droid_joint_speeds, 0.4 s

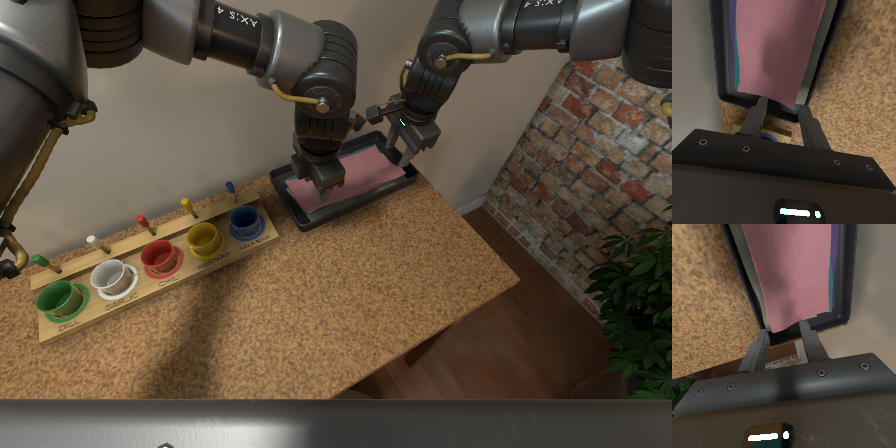R joints 103 14 -121 79 -54 10 39, 642 -132 944, 18 10 -98, 85 48 21, 43. L joints 106 -3 -120 90 -65 5 121, 546 41 943, 18 10 -98, -86 -47 -21, 45. Torso joints 757. Base. Head 0 56. Camera 122 0 1440, 56 0 -83, 0 -100 0

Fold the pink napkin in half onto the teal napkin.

[0.15, 0.04, 0.04, 0.01, -0.15, 0.18, -0.04, 0.37, 0.15, 0.08, 0.13, 0.13, -0.08, 0.14, 0.03, 0.37, 0.000, 0.000, 0.000, 0.000, 0.00, 0.00]
